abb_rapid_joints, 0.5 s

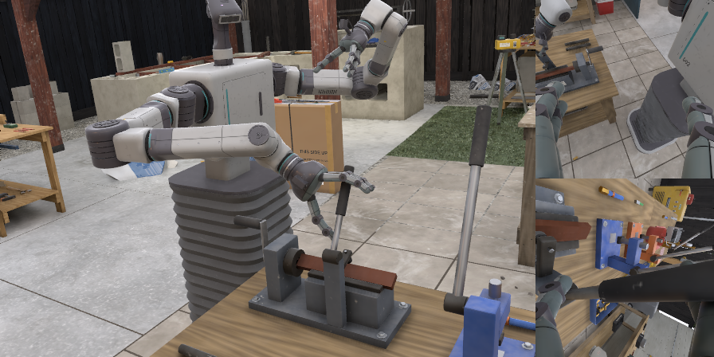R joints 77 79 -75 103 -126 40 -151, 649 -421 277, 85 -1 -53, 52 18 83, 120, tips 0 -69 145, 12 68 147, -12 68 146. L joints 78 40 -46 100 -53 92 -136, 379 57 515, -31 -72 -62, -92 40 -1, 126, tips 0 75 145, 12 -74 147, -12 -74 147. Torso joints 347. Camera 1112 -1354 704, -55 77 -31, 83 56 -9
T_ROB_R: MoveAbsJ [77.1,79.3,-75.3,103.2,-125.9,39.7,-150.9], vmax, fine, tool0;
T_ROB_R: g_MoveTo 119.9;
T_ROB_R: Set_thumb [0.0,-69.0,145.3];
T_ROB_R: Set_index [11.5,68.1,146.6];
T_ROB_R: Set_middle [-11.5,67.9,146.4];
T_ROB_L: MoveAbsJ [78.3,40.2,-45.9,99.6,-53.5,92.5,-135.6], vmax, fine, tool0;
T_ROB_L: g_MoveTo 126.1;
T_ROB_L: Set_thumb [0.0,75.2,145.4];
T_ROB_L: Set_index [11.5,-74.1,146.5];
T_ROB_L: Set_middle [-11.5,-74.1,146.5];
Set_torso [346.5];

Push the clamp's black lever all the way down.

T_ROB_R: MoveAbsJ [76.3,76.5,-77.0,101.1,-126.2,33.5,-164.3], vmax, fine, tool0;
T_ROB_R: g_MoveTo 120.0;
T_ROB_R: Set_thumb [0.0,-69.4,145.4];
T_ROB_R: Set_index [11.5,68.0,146.2];
T_ROB_R: Set_middle [-11.5,68.3,146.3];
